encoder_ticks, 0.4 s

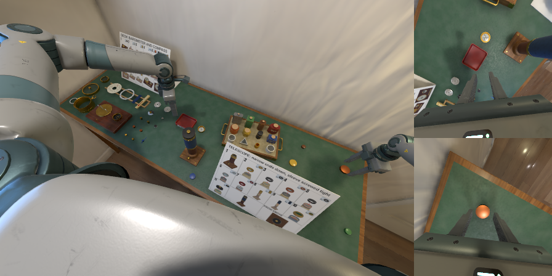R joints 56 52 -83 54 -95 61 -97, 613 -582 41, 0 0 -100, -99 -15 -1, 62. L joints 83 56 -110 104 80 -66 -9, 557 359 178, 0 0 -100, -87 -50 0, 35. Torso joints 885. Base. Camera 119 22 813, 46 17 -87, 34 -94 0
2687,2642,1105,2661,968,2746,942,62,2995,2683,801,3228,2953,1292,1942,35,885,0,0,2048

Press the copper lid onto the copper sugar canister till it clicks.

2677,2628,1107,2633,974,2736,926,62,2995,2682,802,3227,2953,1292,1942,35,885,0,0,2048
